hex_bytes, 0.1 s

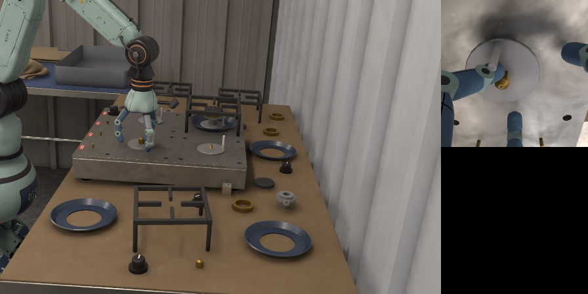R -185 556 1402, 0 100 1, -57 1 -82, 72, tips 0 -20 146, 49 28 146, -49 29 147. Base. Camera 659, 3 37 93, 100 -7 0

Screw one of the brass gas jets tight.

7F579E7FE80180265D8488007F2809800800800800800800800800800
